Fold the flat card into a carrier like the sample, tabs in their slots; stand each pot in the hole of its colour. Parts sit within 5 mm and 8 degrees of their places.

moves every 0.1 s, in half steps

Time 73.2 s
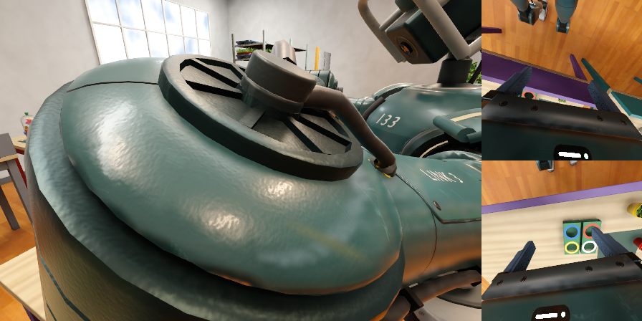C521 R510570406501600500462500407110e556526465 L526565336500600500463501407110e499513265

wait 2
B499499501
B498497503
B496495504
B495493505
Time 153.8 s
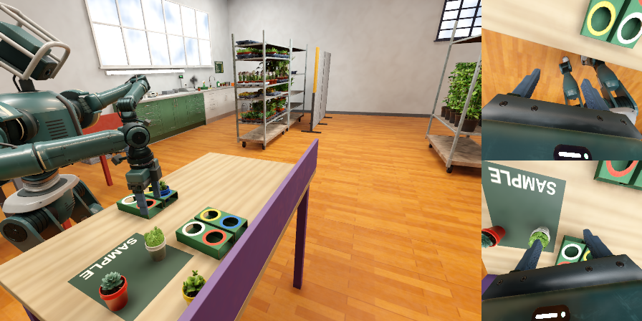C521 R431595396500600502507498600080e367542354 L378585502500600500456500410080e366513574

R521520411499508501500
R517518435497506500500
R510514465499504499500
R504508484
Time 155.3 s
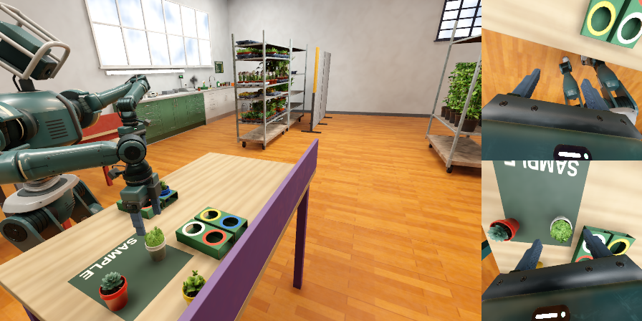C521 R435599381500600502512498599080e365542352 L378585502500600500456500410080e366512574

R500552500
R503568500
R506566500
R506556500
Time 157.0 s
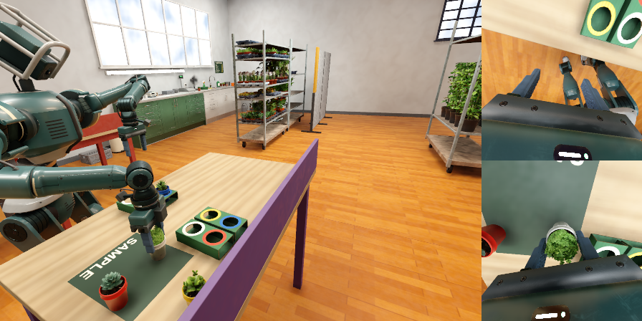C521 R436615381500600502512498599054e366548354 L378585502500600500456500410080e366512574

R500448500
R499442499
R499450499
R500462500
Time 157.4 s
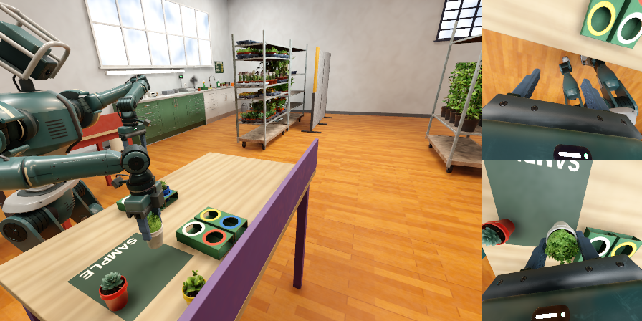C521 R435604381500600502512498599054e365544353 L378585502500600500456500410080e366512574

R500480500
hold
hold
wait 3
R500502500
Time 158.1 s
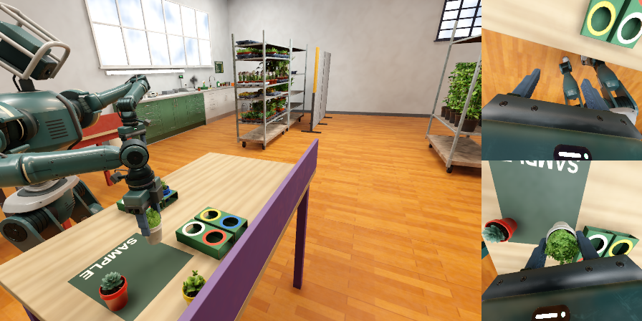C521 R436602381500600502512498599054e365543353 L378585502500600500456500410080e366512574

hold
hold
hold
R483490523500494500500
R466480548500490500500
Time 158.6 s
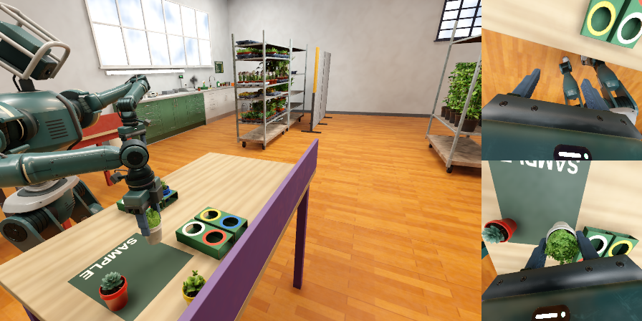C521 R434601383499600502510498599054e365543352 L378585501500600500456500410080e366512574

R452480568500486500500
R445488578501484501500e494492494
R440494582501482501500
R442496581500482500500
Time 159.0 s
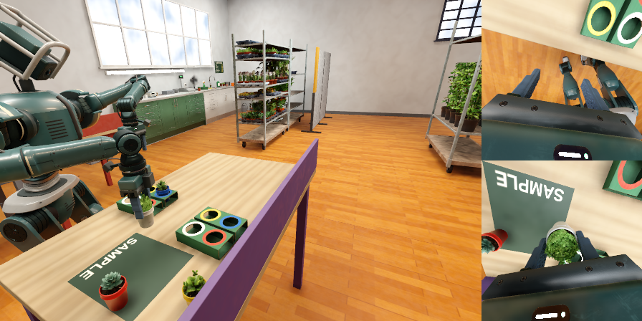C521 R423598398500600502499498600054e364542351 L378585502500600500456500410080e366513574

R440500582500482500500
R440502582500482503500
R440502582500482503500
R440502582500482500500
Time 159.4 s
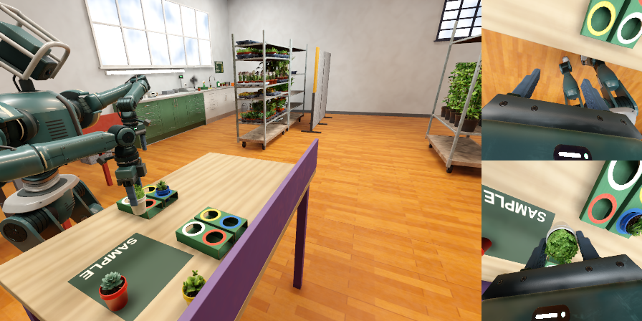C521 R411598416499600501486499599054e367543354 L378585502500600500456500410080e366513574

R442504581500482500500
R443506579501482501500
R443508582501482501500
R443510582500484500500e540506548
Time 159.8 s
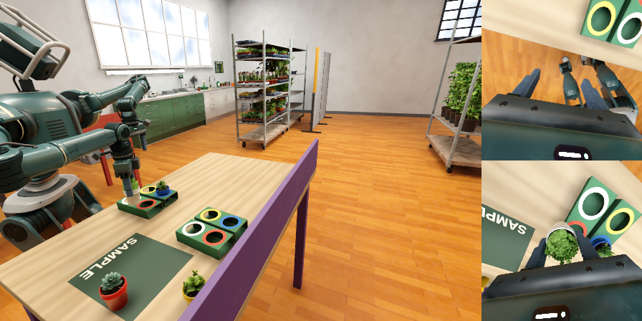C521 R398600433499600501473498596054e374545361 L378585502500600500456500410080e366513574

R445516578500484500500
R449518571501484501500
R463518551501488501500
R477514531500492500500
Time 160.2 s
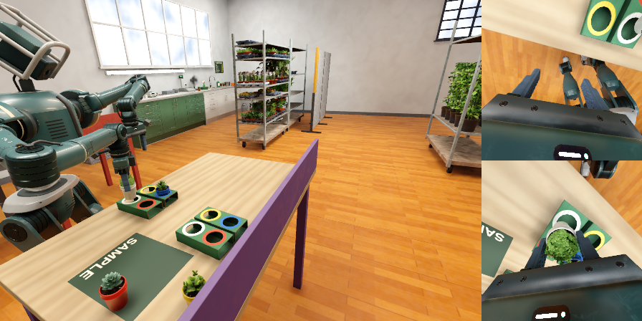C521 R388603448498600501462498593054e381548372 L378585502500600500456500410080e366512574

R491506514
hold
R500500500
hold
hold
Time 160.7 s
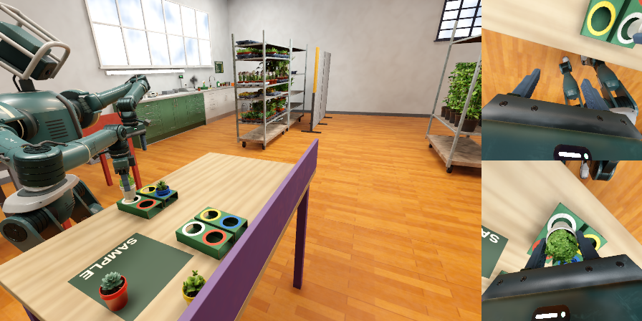C521 R387604450499600501461498592054e382549374 L378585502500600500456500410080e366512574

R500518503
R500534506
R500544503
R501544501
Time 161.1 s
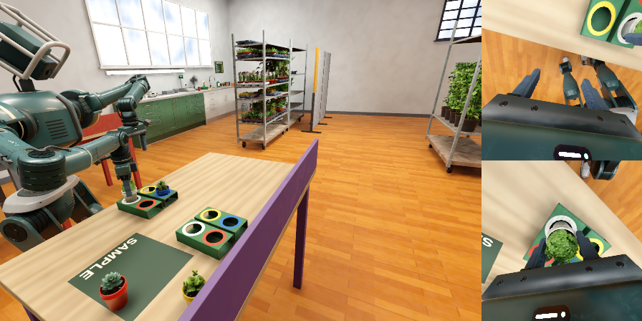C521 R387611451499600501461499592054e382552375 L378585502500600500456500410080e366513574

R500538503
R500528503500500500518
R500514500
hold
